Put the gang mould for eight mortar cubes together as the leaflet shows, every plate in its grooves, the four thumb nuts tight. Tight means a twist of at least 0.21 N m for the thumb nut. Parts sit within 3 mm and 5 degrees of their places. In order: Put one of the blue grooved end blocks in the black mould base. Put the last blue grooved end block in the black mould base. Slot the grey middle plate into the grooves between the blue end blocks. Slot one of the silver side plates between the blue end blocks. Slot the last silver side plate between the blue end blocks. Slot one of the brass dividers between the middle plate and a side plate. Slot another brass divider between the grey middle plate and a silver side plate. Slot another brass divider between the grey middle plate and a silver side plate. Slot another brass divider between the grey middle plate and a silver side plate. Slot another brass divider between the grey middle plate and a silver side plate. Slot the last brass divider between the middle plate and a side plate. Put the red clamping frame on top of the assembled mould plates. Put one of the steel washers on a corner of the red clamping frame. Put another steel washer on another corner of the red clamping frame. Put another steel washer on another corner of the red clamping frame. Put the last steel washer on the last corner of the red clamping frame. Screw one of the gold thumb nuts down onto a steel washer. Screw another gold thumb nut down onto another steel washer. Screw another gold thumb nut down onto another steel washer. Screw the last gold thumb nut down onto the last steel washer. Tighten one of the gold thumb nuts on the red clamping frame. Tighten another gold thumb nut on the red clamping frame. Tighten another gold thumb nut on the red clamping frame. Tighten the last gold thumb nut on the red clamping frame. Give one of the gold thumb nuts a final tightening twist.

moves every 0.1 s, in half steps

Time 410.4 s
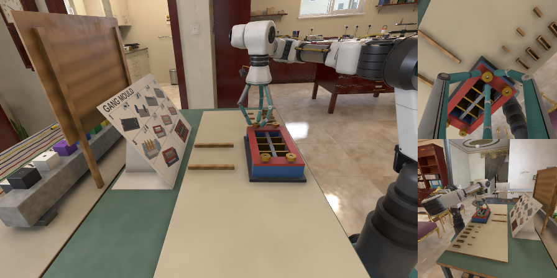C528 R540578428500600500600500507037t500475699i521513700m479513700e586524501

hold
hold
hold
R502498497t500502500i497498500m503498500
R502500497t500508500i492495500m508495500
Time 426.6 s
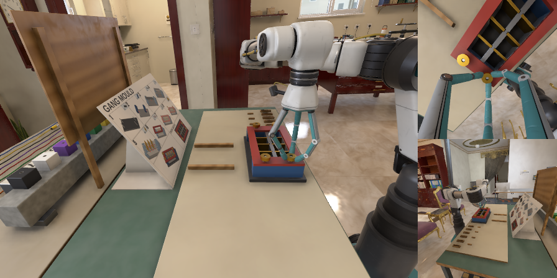C528 R553579372500600500600500506019t500484697i515507699m489510698e543521458

R501496498500526500500
R503496499500528500500i452473470m541468472
R502496501500528500500
R502496501500528500500i450475470m539466472
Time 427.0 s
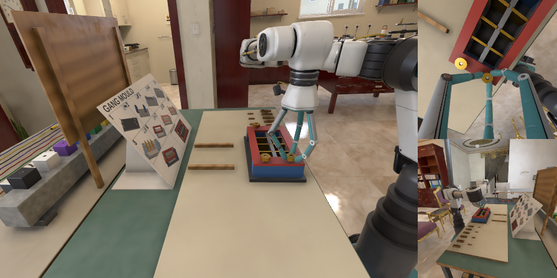C528 R553579372500600500600500491020t500483697i516505699m491512698e543520458

R502496501502526501500m537465472
R502496501502528501500i449477470m536463473
R502496501502526501500i448479470m535462473
R501496503500522500500
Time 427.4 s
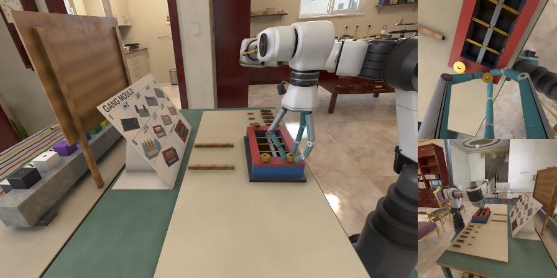C528 R553579371500600500597500476020t500483697i518503699m493512697e543520458

R503496504500518500500i446482470m532460474
R503494504500514500500
R503494504500512500500t501537483i445484469m530457473
R503498499500498500500
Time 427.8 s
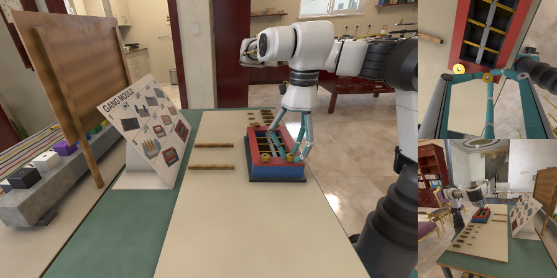C528 R553579371500600500595500470020t500483697i518503698m493513697e543520458

Rt501537484i444485470m529455473
Rt501537484i444486470m529454473
Rt501537484i444487470m528454473
Rt501537483m528453472
R502498501t501523491i467487485m522471485
R503496504t500504499i493498499m503494499
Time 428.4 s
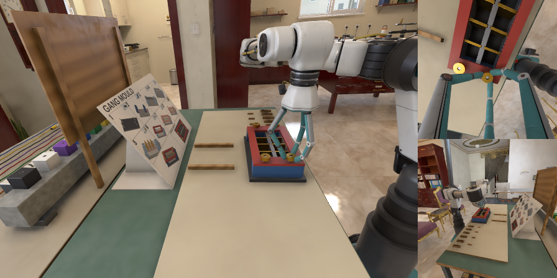C528 R553580371500600500596500473020t500483697i518503699m493512697e543520458

R501496507t500499500i500501500m499500500
Rt500499500i500501500m499500500
Rt500499500i501501500m499500499
Rt500498500i503501500m500499499
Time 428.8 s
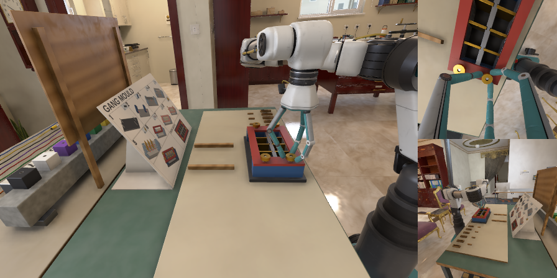C528 R553579372500600500596500472026t500481698i519504699m489516699e543520459

Rt500497500i504502500m500499499
Rt500498500
Rt500501500
Rm501498499
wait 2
Rm501497499
hold
Rm502497499
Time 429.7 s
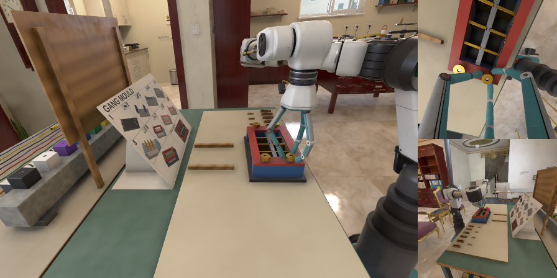C528 R553579372500600500596500472030t500480698i522506699m488516698e543520459

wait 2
R501482498m502497499
R502466501
R503456511
R505460528i500501500m500498500
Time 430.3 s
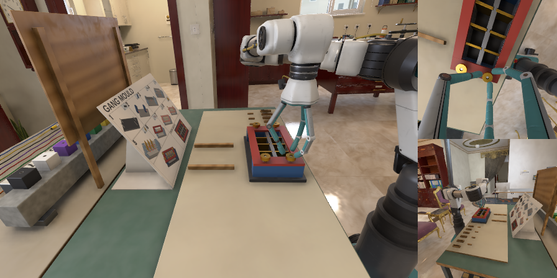C528 R553576373500600500596500472028t500480698i522506699m489514697e543518459

R508472555t500498501i500504501m493501502
R509484583t500497501i500505500m491500502
R511494607t500497501i500504500m492500502
R512498621t500498501i500503500
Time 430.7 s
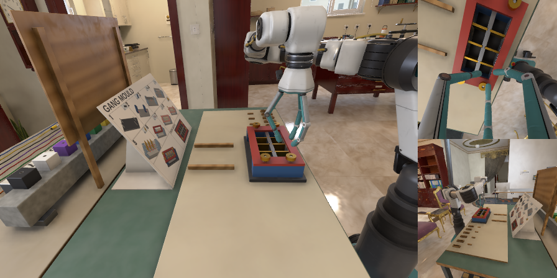C528 R554572385500600500596500472035t500477699i522510699m481513699e551518472

R513498629m498500500
R514498631t500499500m498500500
R513496629i500501500e638512614
R513498624e642504598
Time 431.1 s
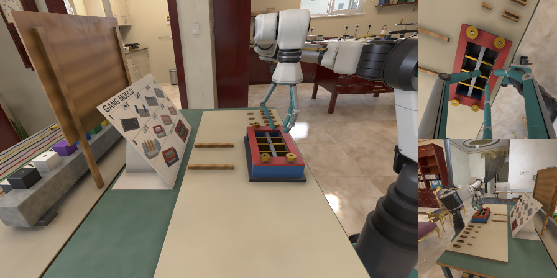C528 R556572407500600499596500472037t500475699i522512699m479513699e571521492

R512498610e635506582
R511502591
R508516564
R505530540
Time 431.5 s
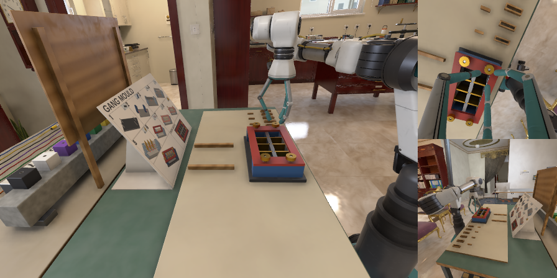C528 R557572423500600499596500472038t500475699i522513699m478513699e591522503

R503536520
R501532507
R502520501
hold
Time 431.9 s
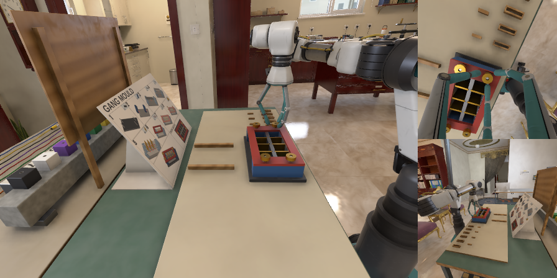C528 R558579427500600500596500472038t500475699i522513699m478513699e595523505

hold
hold
R502500497t500502500i498499500m502499500
Rt500508500i493496500m506496500
Rt500511500i490494500m509494500
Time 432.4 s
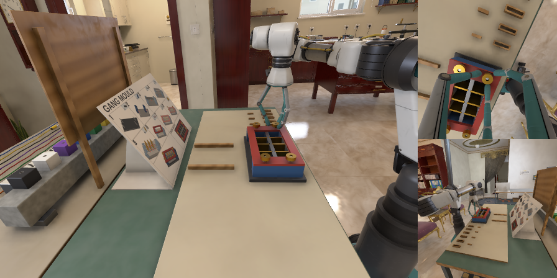C528 R558579427500600500596500472035t500477699i521512699m479512699e595524505

R504498497t500503499i495497499m504497499
R504498497t500514494i481489492m520488492
Rt500528488i466481482m535480482
Rt500535484i458477476m544475475
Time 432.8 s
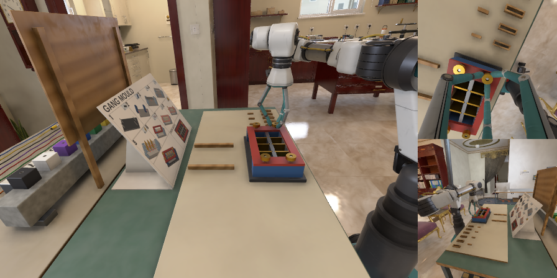C528 R558580427500600500596500472021t500484698i514508699m484509699e595524505

Ri458477476m544475475
Rt500535484i456476474m547473472
Rt500536483i454475472m549472470
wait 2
R503496495500508500500
R503496495500516500500
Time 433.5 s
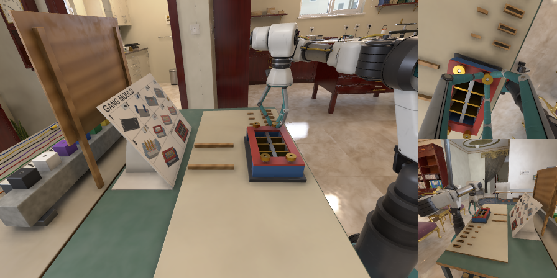C528 R558580427500600500595500470019t500485697i514507698m485509698e595524505

R503496495500522500500
R505496496502526501500
R505496496502526501500t500536484i453478472m547470470
R504496497502528501500
